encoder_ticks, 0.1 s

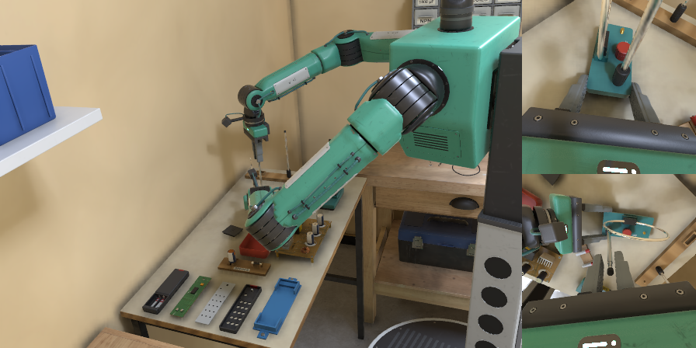R joints 87 1 -104 65 -87 76 5, 653 78 196, 1 -1 -100, 86 -52 1, 17. L joints 40 36 -73 84 -129 17 1, 654 93 21, 55 -61 -57, -74 -67 0, 58. Torso joints 760. Base. Camera -338 1208 887, 59 -67 -45, -78 -61 -11
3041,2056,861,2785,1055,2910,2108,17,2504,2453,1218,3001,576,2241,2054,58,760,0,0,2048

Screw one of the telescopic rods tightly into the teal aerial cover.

3037,2060,868,2788,1049,2911,1772,17,2505,2453,1216,2999,578,2240,2052,52,760,0,0,2048
